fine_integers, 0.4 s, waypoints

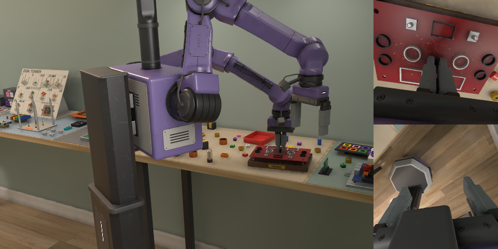R 362 -370 244, 0 0 -100, 0 -100 0, 94. L 535 -70 56, 1 0 -100, -60 80 0, 8. Base. Camera -508 -1185 600, 48 83 -28, 86 -51 -5
36249,-37021,24418,31416,6,12,9400,53525,-6999,5577,-9900,29756,-23,766,0,0,0

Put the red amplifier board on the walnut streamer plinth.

36255,-37028,24409,31414,6,13,9400,53192,-7084,5462,-9790,29870,59,27,11,0,3
